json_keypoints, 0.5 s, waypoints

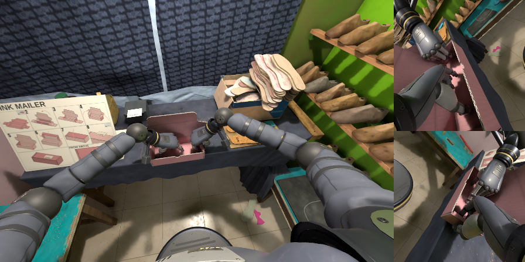R 510 -98 774, 8 -8 -99, 1 100 -8, 3, tips 16 30 123, 18 48 121, 6 48 66, -10 43 56, -22 42 51. L 520 39 766, 15 2 -99, -7 100 1, 60, tips 13 3 124, 15 -100 125, 6 -44 73, -10 -41 65, -21 -40 58. Base. Head -10 50. Camera 124 -14 1377, 63 -11 -76, -17 -98 0
{"right": {"points": [499.9, -88.8, 893.6, 509.4, -109.6, 775.3, 509.7, -86.9, 773.5], "thumb": [16.0, 30.3, 123.1], "index": [17.7, 48.2, 120.7], "middle": [6.5, 47.9, 65.8], "ring": [-9.8, 43.0, 55.8], "little": [-22.2, 42.1, 51.0]}, "left": {"points": [501.5, 37.3, 884.2, 517.3, 79.2, 765.9, 522.7, -0.6, 765.4], "thumb": [13.3, 2.9, 124.5], "index": [14.7, -100.0, 125.0], "middle": [6.0, -44.0, 72.8], "ring": [-9.8, -40.8, 64.7], "little": [-21.0, -39.7, 58.4]}, "base": [0.0, 0.0, 0.000], "head": [-0.176, 0.872]}

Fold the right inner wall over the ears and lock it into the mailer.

{"right": {"points": [501.9, -91.0, 892.5, 511.2, -109.5, 773.9, 511.4, -89.5, 772.5], "thumb": [17.5, 46.4, 118.3], "index": [19.0, 42.1, 118.7], "middle": [6.5, 47.1, 64.6], "ring": [-9.9, 43.0, 55.8], "little": [-21.5, 41.3, 51.6]}, "left": {"points": [501.6, 37.9, 871.3, 557.2, 82.8, 767.2, 564.7, 4.3, 767.1], "thumb": [14.7, 3.7, 124.4], "index": [14.4, -97.3, 125.1], "middle": [6.0, -44.0, 72.9], "ring": [-9.8, -40.8, 64.8], "little": [-21.4, -39.7, 57.5]}}
